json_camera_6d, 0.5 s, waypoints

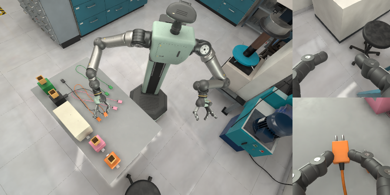R -325 118 1192, 26 94 24, -87 34 -37, 18, tips 0 -19 143, 23 77 145, 0 17 145, -23 85 143. L 391 146 1080, -1 99 13, -99 2 -17, 39, tips 0 29 145, 23 -98 133, 0 -27 146, -23 -102 129. Base. Camera 1220, 14 -45 -88
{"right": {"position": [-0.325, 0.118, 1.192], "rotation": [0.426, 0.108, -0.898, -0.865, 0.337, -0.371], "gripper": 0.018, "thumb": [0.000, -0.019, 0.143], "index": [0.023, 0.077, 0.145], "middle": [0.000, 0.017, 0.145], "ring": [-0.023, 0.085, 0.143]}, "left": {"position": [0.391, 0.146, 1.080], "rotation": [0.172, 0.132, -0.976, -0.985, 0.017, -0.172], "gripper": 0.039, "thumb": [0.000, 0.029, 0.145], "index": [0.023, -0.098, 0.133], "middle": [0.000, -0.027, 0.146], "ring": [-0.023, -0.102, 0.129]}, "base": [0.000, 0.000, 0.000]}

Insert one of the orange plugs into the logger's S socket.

{"right": {"position": [-0.354, 0.069, 1.137], "rotation": [0.232, 0.107, -0.967, -0.973, 0.030, -0.230], "gripper": 0.003, "thumb": [0.000, -0.003, 0.138], "index": [0.023, 0.076, 0.146], "middle": [0.000, -0.009, 0.134], "ring": [-0.023, 0.088, 0.141]}, "left": {"position": [0.392, 0.146, 1.080], "rotation": [0.170, 0.130, -0.977, -0.985, 0.016, -0.169], "gripper": 0.039, "thumb": [0.000, 0.030, 0.145], "index": [0.023, -0.102, 0.129], "middle": [0.000, -0.028, 0.146], "ring": [-0.023, -0.102, 0.129]}, "base": [0.000, 0.000, -0.001]}
